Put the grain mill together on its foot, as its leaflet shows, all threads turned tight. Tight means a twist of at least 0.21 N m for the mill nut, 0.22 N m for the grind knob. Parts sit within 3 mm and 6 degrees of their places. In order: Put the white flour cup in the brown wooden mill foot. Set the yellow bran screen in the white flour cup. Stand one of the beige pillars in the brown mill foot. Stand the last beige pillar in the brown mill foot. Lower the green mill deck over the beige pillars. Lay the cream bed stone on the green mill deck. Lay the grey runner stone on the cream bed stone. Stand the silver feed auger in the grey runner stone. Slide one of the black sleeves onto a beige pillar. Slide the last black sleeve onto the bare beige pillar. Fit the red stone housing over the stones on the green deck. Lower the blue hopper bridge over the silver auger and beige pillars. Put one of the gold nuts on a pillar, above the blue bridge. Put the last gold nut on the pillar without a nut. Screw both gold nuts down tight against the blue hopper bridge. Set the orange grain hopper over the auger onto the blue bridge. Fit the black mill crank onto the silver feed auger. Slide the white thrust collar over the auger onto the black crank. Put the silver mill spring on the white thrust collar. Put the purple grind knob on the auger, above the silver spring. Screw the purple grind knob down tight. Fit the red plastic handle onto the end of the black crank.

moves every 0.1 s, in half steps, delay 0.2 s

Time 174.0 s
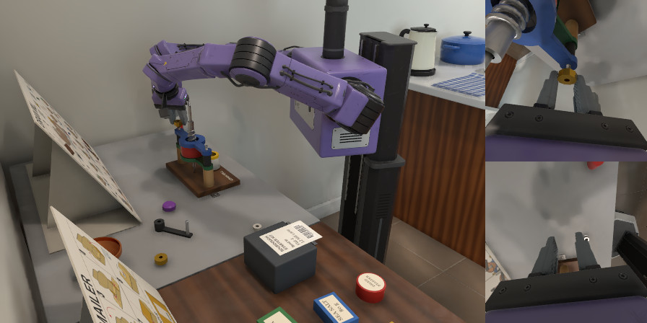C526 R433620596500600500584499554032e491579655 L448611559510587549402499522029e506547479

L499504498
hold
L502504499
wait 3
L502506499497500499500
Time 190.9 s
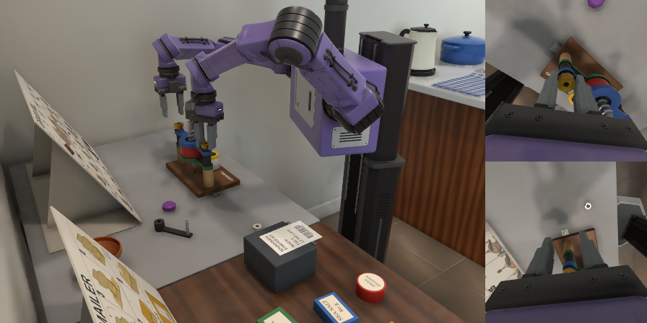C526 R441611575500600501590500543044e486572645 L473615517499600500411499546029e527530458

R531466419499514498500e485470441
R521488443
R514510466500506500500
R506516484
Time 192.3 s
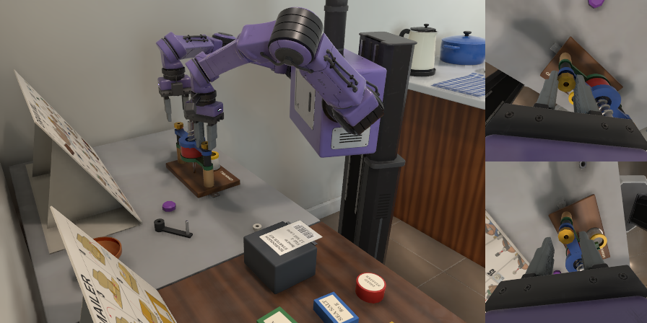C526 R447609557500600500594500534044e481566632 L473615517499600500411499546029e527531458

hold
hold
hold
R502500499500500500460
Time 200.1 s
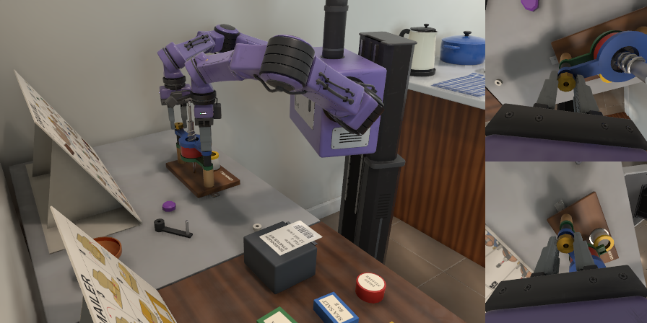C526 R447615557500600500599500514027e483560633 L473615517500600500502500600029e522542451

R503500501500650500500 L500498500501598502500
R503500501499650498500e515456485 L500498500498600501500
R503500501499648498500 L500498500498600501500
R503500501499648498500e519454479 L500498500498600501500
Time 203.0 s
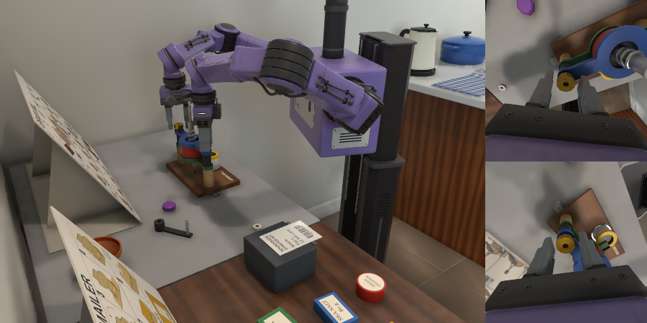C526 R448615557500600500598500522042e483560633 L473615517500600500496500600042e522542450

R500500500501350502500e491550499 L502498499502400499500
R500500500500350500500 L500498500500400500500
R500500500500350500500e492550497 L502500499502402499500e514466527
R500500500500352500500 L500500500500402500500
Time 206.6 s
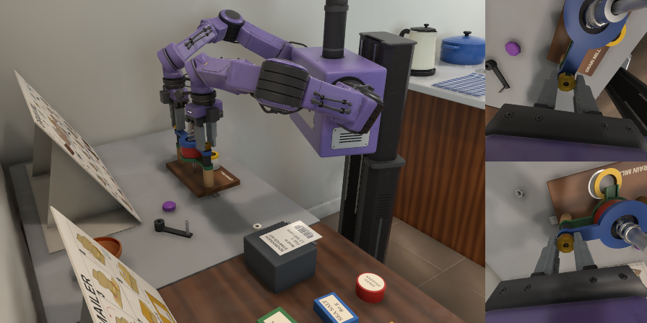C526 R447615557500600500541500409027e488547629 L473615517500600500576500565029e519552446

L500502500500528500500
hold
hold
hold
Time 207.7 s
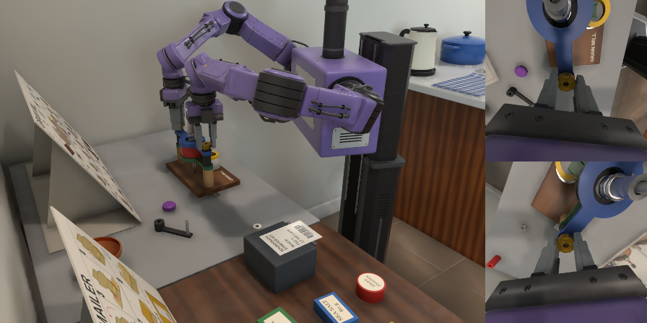C526 R447615557500600500482500402027e490541626 L473615517500600500595500530029e518556446

R500500500500500500500
R500500500500490500500 L500498500500492500500
R502500499500448500500 L500498500500464500500
R504500500500400500500e484534518 L500498500500434500500
R504500500500366500500 L500500500500412500500
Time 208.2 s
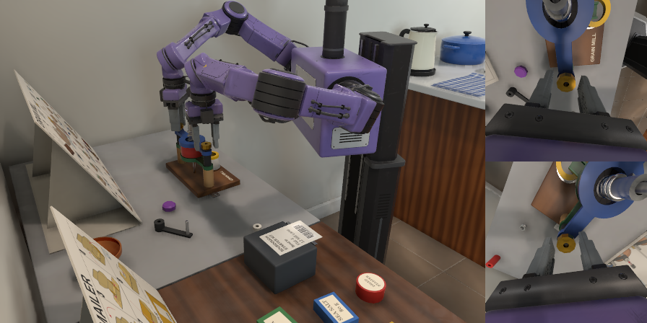C526 R447615557500600500483500401042e490541626 L473616517500600500595500530043e518556446

R503500501500354500500e477554523 L501500502500404500500
R500500500500352500500 L501500502500402500500
R500500500500350500500e479554518 L500500500500402500500e511468510
R500500500500350500500 L500498500502402499500
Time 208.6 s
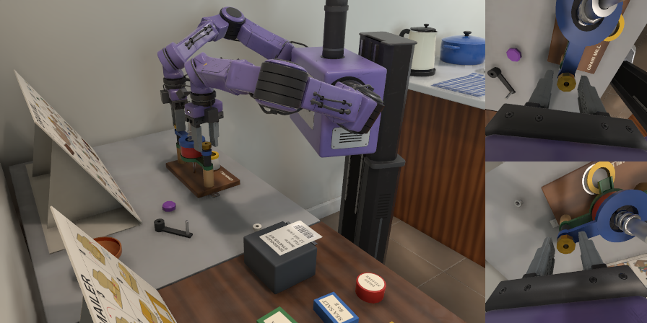C526 R448615557500600500545500411042e488547630 L473615517500600500574500567043e519551447

R500502500500352500500e483552512 L500498500502402499500
R500502500500352500500 L500500500500400500500
R500500500500352500500e486550508 L500500500500400500500
R500500500499350503500 L500500500500400500500
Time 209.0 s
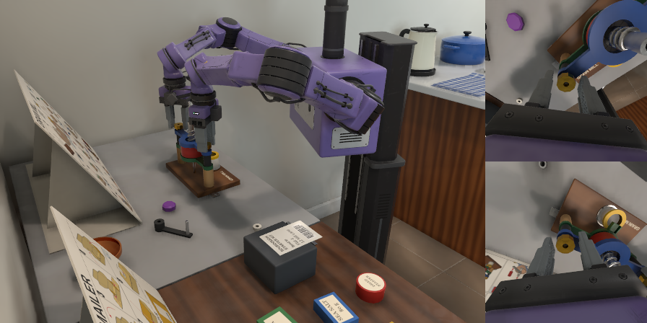C526 R448615557500600500597499476042e485555632 L473615517500600500527500596043e521545449

R500500500498350501500e487552506 L500500500500402500500
R500500500500350500500 L502500499500402500500e514466522
R500500500500352500500 L502498499500402500500
R500500500501352502500 L500500500500402500500
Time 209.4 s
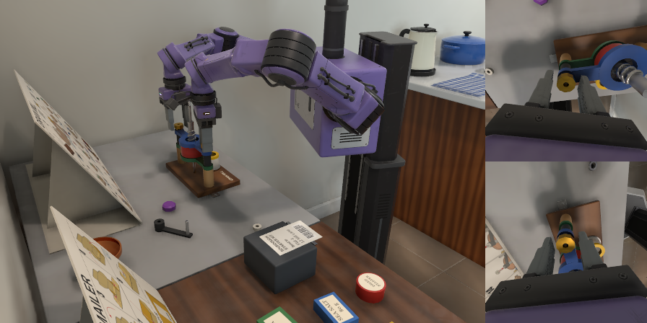C526 R448615557500600500582500558042e482563633 L473616517500600500470500595043e523538453

R500500500498352501500e493548499 L500498500502402499500
R500500500498350501500 L501500502502402499500
R500502500500350500500e494556496 L500500500502400499500
R500502500500352500500 L500500500500400500500e516466537
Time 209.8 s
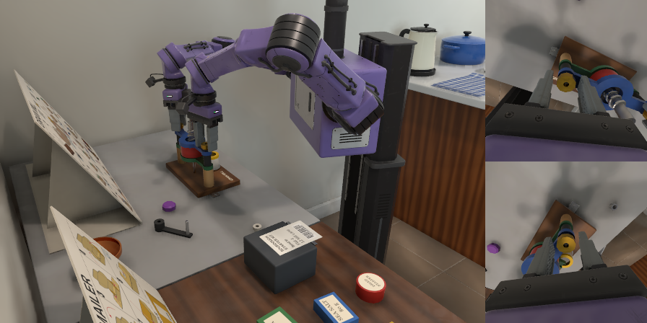C526 R448615557500600500510500599042e481570633 L473616517500600500423500564043e526532457

R502500499501352502500 L500500500500400500500
R500500500500352500500 L500500500500402500500
R500498500498362501460e498546486 L500498500500410500460
R500500500500402500460 L500498500500436500460
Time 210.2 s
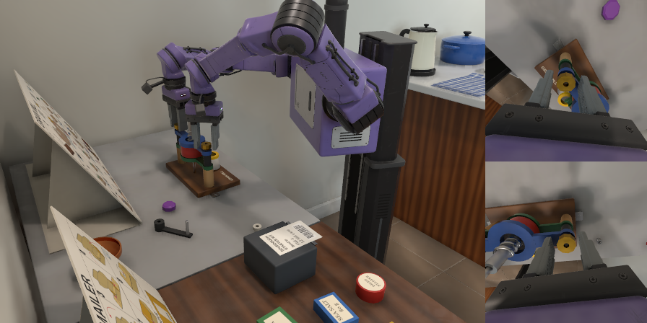C526 R448616557501600500432500573042e480580632 L473616517500600500401500512043e528526463

R502502499500448500471 L500500500500466500471
hold
R502502499500508500500 L500500500500506500500
R502502499500554500500 L500500500500536500500
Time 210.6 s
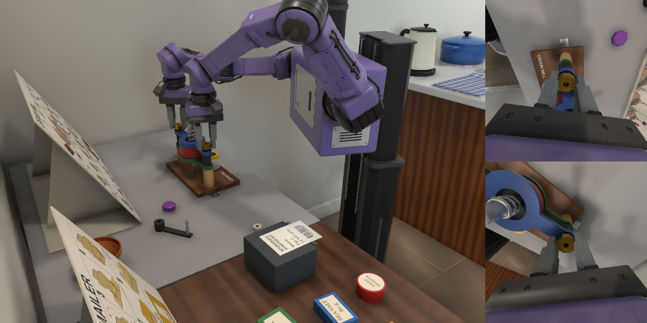C526 R447615557500600500402500518029e480585630 L473615517500600500404500471028e531522469

R502502499500600500500 L500500500500566500500e489528465
R502502499500634500500 L502500499500588500500
R502502499500648500500e502450510 L502500499500598500500
R502502499500650500500 L502500499500600500500
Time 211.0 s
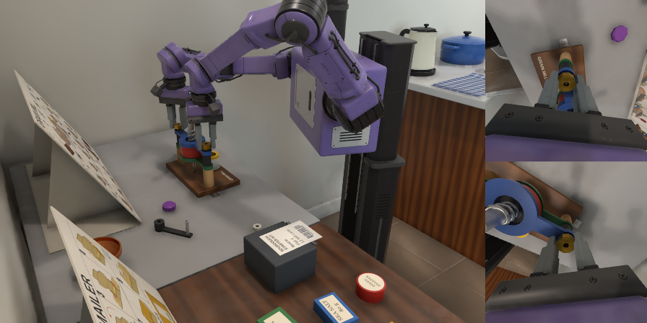C526 R447615557500600500408500538029e480583631 L473615517500600500401500485028e530523467

R502502499500652500500e505452507 L500500500500600500500
R502502499499650498500 L500500500500598500500
R502502499499650498500e506456504 L500500500500598500500
R502502499499650498500 L500500500498598501500
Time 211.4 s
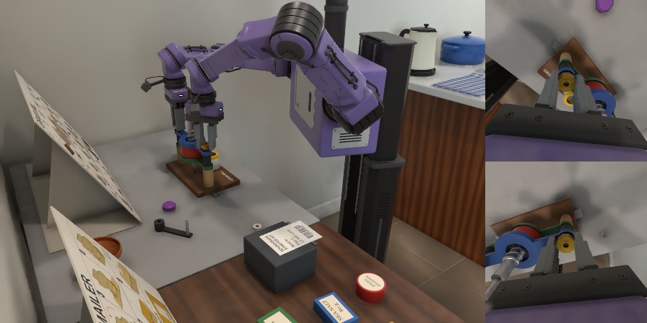C526 R448615557500600500467500595029e480574633 L473616517500600500408500540028e527529460

R502502499500650500500e507456501 L500500500498600501500
R502502499500650500500 L500500500500600500500e485542470
R502502499502648499500 L500500500500600500500
R502502499499648498500e511454495 L500500500500598500500
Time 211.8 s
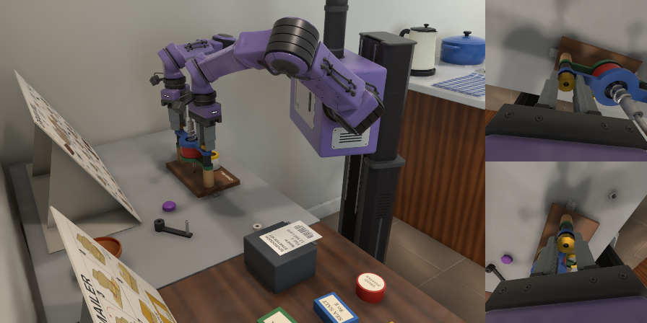C526 R448615557500600499551501586029e482567633 L473616517500600500444500583028e524535455

R503502501499648498500 L500500500500598500500
R503502501499650498500e512454493 L500500500500598500500
R503502501501650497500 L500500500501598502500
R503502501501650497500e514454487 L500500500501598502500
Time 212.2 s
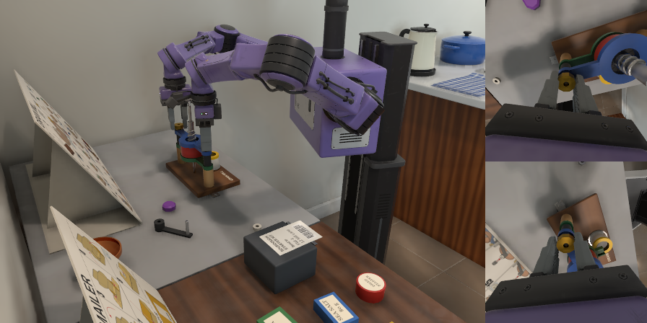C526 R447615557500600499598500519029e483559633 L473616517500600500498500600028e522542451

R503502501501650497500 L500500500499600503500
R503502501501650497500e517454484 L500500500498600501500e487542486
R503502501500650500500 L500500500498600501500
R503502501500648500500e519454479 L500500500500598500500
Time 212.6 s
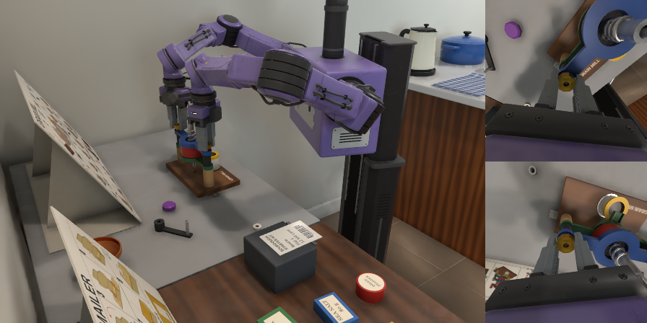C526 R447615557500600500578500438029e486551631 L473616517500600500552500585028e520548448

R503502501500638500500 L500500500500592500500
R503502501501596497500 L500500500500564500500
R503502501501552497500
hold
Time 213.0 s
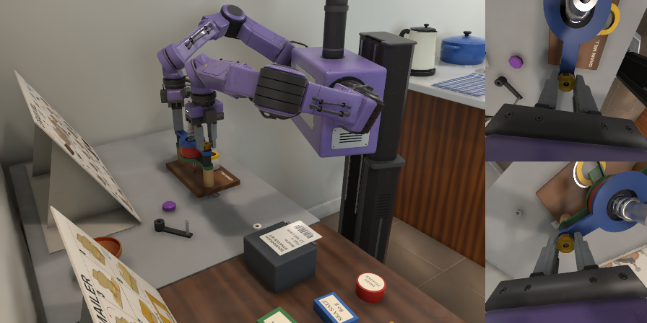C526 R447615557500600500505500400029e489543628 L473616517500600500590500544028e518554446

hold
hold
R500500500500500500500
hold
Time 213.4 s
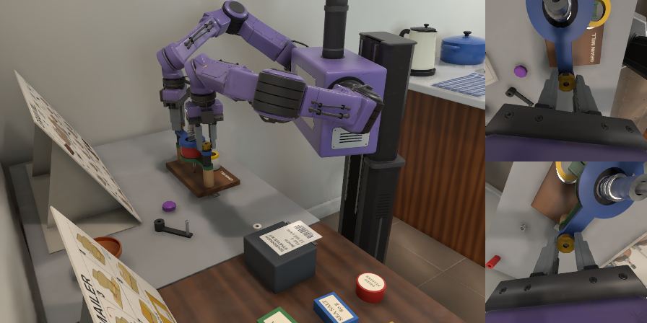C526 R447616557500600500482500402029e490540626 L473616517500600500595500530028e518556445

hold
hold
hold
R500500500500500500514 L500500500500500500515
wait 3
R502500499500476500500 L500500500500486500500
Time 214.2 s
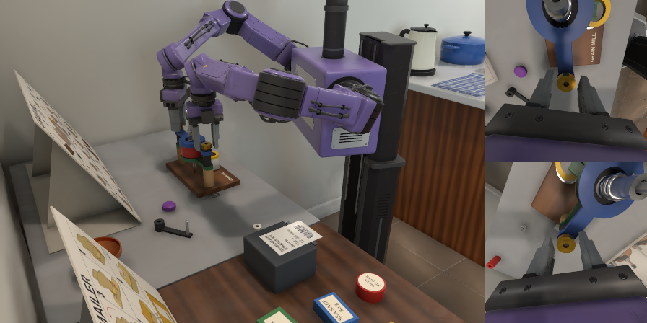C526 R447616557500600500482500402043e490540626 L473616517500600500595500530043e518556445

R503500501500432500500e488524514 L500500500500456500500
R503500501500388500500 L501500502500426500500
R503502501500362500500e478550525 L501500502500408500500
R500500500500352500500 L501500502500402500500
R500500500500350500500e478554520 L500500500500402500500
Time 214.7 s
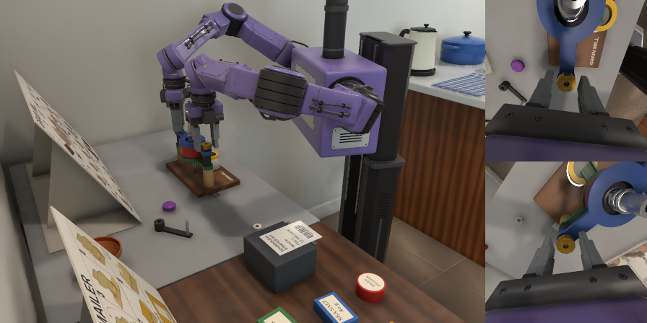C526 R448616557500600500511500401043e489543628 L473616517500600500588500548043e519554446

R500500500500350500500 L500498500500402500500
R500502500500352500500e483552516 L500498500500402500500e510468513
R500502500498352501500 L500498500500402500500
R500500500498352501500e485552511 L500500500500400500500
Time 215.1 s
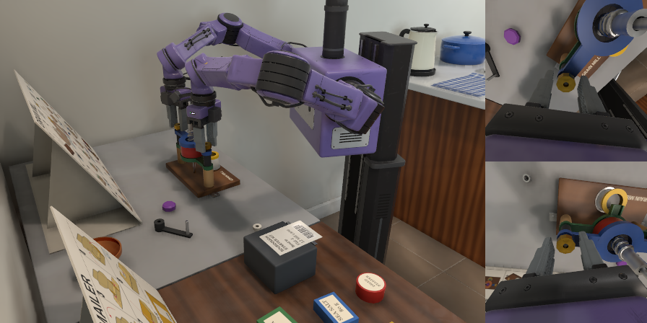C526 R448616557501600500582499443043e486551631 L473616517500600500549500587043e520547448

R500500500498350501500 L500500500502400499500
R500500500501350502500e487550506 L500500500502400499500
R500500500501350502500 L500500500502402499500
R500500500501352502500e490548502 L500500500500402500500
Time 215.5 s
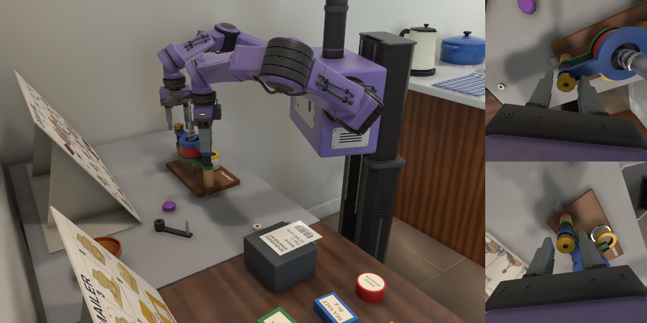C526 R448616557501600499597500524043e483559633 L473616517500600500494500600043e522541451

R500500500500352500500 L500500500500402500500
R500500500500352500500e491552499 L500498500500402500500
R500500500500350500500 L500498500500402500500e515464530
R502500499498350501500 L502498499500402500500
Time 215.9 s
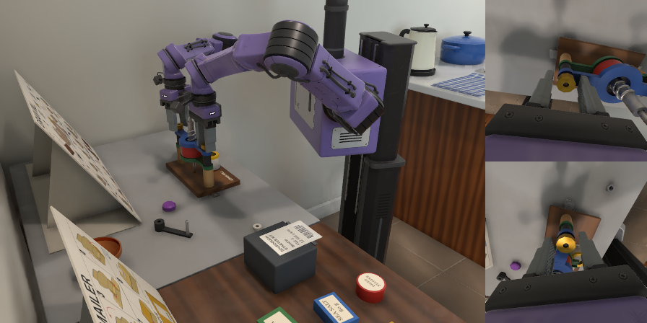C526 R448616557500600500545500589043e481567633 L473616517500600500441500581043e525535455

R502502499500350500500 L502500499500402500500
R500500500500352500500e495548493 L502500499502400499500
R500500500500352500500 L501500502502400499500
R500500500500352500500 L500500500502400499500
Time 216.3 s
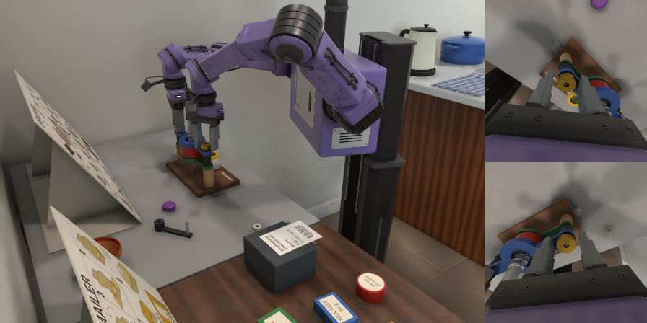C526 R448616557500600500462500592043e480575633 L473616517500600500407500536043e527529460

R500500500498372501460e499542492 L498500501500416500460
R500500500498416501460 L500500500500446500460
R502500499500462500471 L500500500500476500460
R502500499500490500500 L502498499500494500490
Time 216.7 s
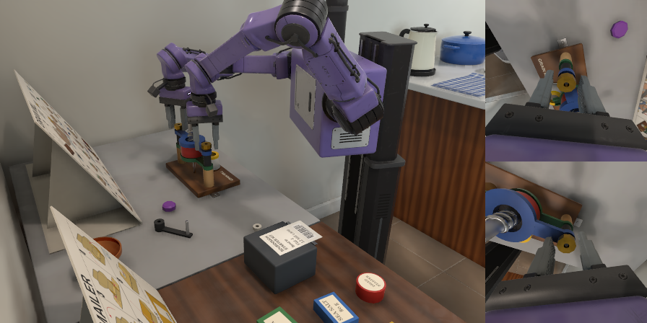C526 R447616557500600500406500534029e480583631 L473616517500600500402500480043e531523468

R502500499500520500500 L502498499500514500490e491502489
R502500499500566500500e501480508 L502500499500544500490
R502500499500610500500 L502500499500574500500
R502500499500640500500e502458510 L500500500500592500500
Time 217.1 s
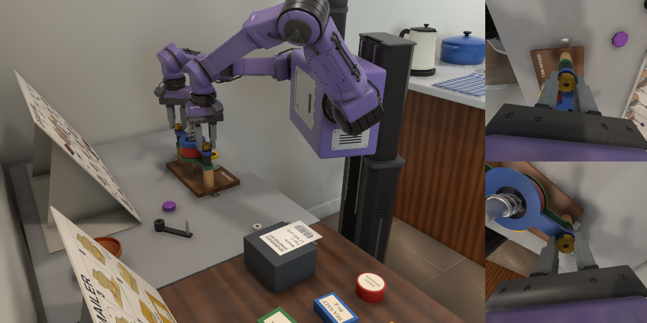C526 R447616557500600500402500519029e480584631 L473616517499600500404499471028e531523469

R502500499500648500500 L500500500498600501500
R502500499500650500500e504456509 L500500500498600501500
R502500499499648498500 L500500500498600501500e482536462
R502500499499650498500 L500500500500598500500
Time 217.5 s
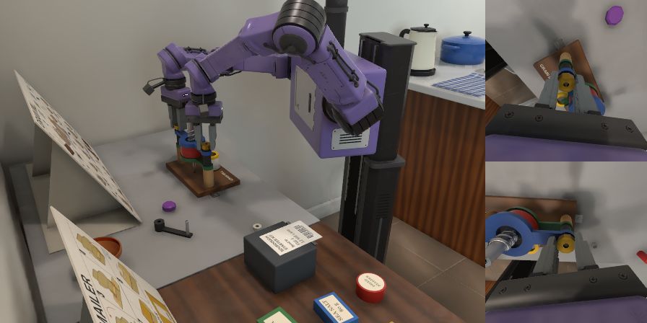C526 R447616557500600500436500577029e480578632 L473616517500600500401500517028e528527462

R502500499499650498500 L500500500500598500500
R502500499499650498500e508450503 L500500500500598500500
R502500499501648497500 L500500500500600500500
R502500499501648497500e510452498 L500500500500600500500
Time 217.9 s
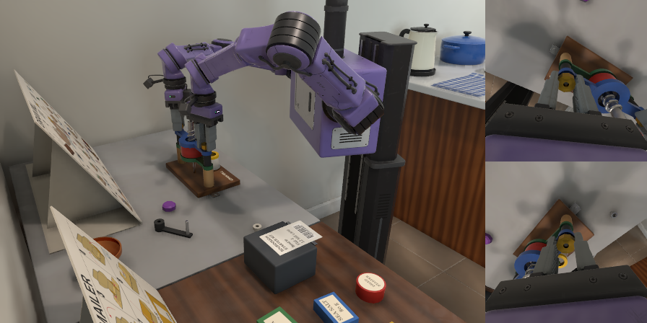C526 R447616557500600500517501599029e481570633 L473616517500600500426500567028e525533457

R502500499502650499500 L500500500500600500500
R502500499502650499500e513452494 L500500500498598501500
R503500501502650499500 L500500500499598503500
R503500501499648498500e512458493 L500500500499598503500e486542478
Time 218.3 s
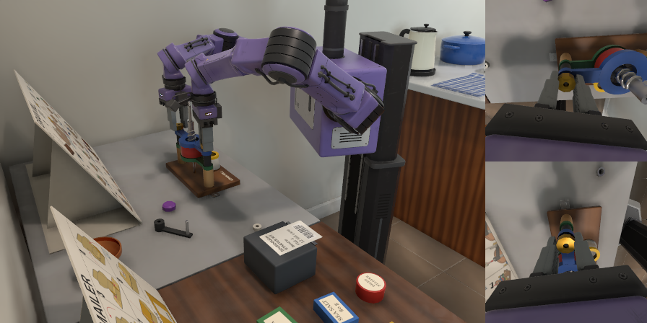C526 R447616557500600499585500552029e483562633 L473616517500600500475500597028e523539452

R503500501499648498500 L500500500501598502500
R503500501500648500500e514456487 L500500500500598500500
R503500501502650499500 L500500500500600500500
R503500501501650497500e518454481 L500500500500600500500
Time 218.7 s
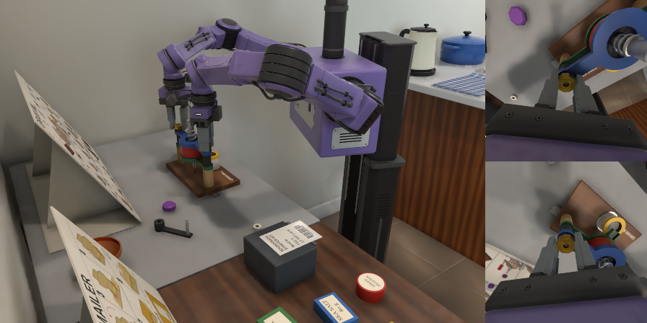C526 R447616557500600499595500470029e485554632 L473616517500600500531500595028e521546449

R503502501501650497500 L500500500498600501500
R503502501500648500500e521454478 L500500500498598501500
R503500501500628500500 L500500500498584501500
R503500501500582500500 L500500500500554500500
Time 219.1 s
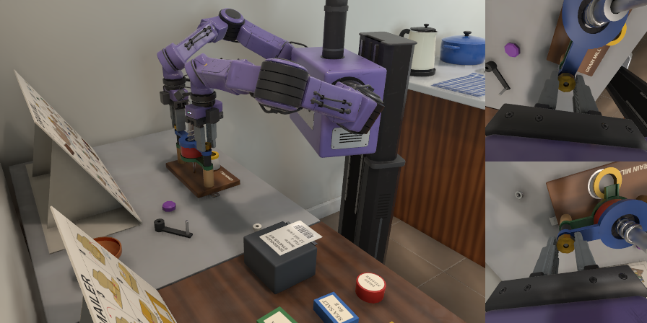C526 R447616557500600500539500408029e488546629 L473616517500600500577500563028e519552447

hold
hold
hold
R503500501500500500500
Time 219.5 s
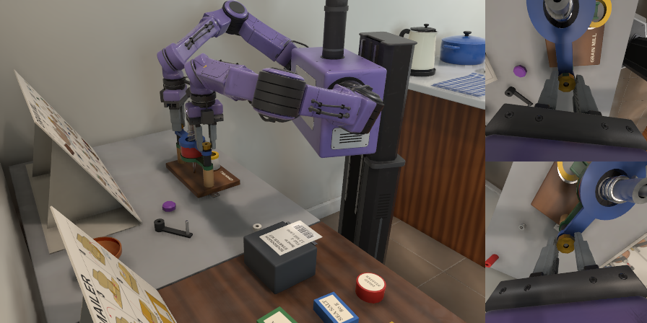C526 R447616557500600500483500401029e491540626 L473616517500600500595500531028e518555446

hold
hold
R500500500500500500500
hold
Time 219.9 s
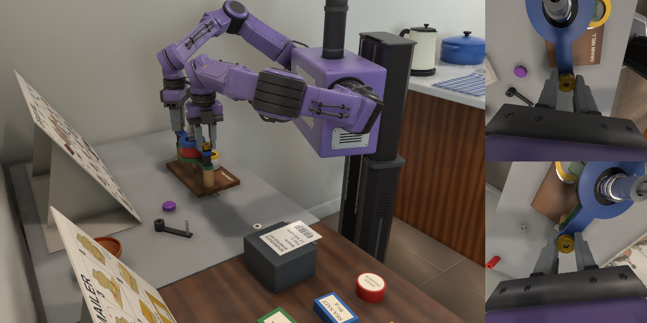C526 R447616557500600500482499402029e491540626 L473616517500600500595500530028e518555446

hold
hold
R500500500500498500513 L500500500501500502515
hold
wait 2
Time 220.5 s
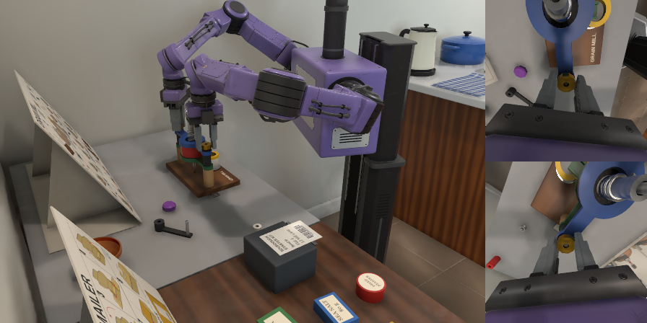C526 R447616557500600500482500402041e491540626 L473616517500600500595500530043e518555446

hold
R503500501500464500500 L500500500500478500500
R503500501500418500500e487528514 L500500500499446498500
R503500501500376500500 L500500500499418498500
R500500500500358500500e477550523 L501498502500406500500
